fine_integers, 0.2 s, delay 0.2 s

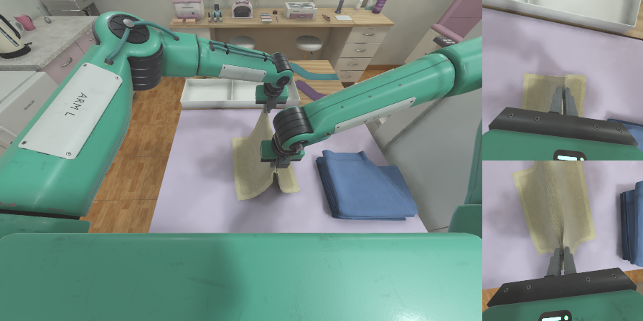R 429 -111 1018, 21 0 -98, 2 -100 1, 7. L 693 -108 1016, 31 1 -95, 1 -100 -1, 4. Base. Head 0 56. Camera 127 -1 1489, 55 0 -83, 0 -100 0
42857,-11116,101802,31213,379,3275,655,69277,-10838,101623,-30914,-157,-4841,435,0,0,0,-6,9806

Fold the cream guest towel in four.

41982,-15366,106512,31212,319,3261,408,68403,-15121,106400,-30917,-18,-4844,271,5,5,2,1,9803
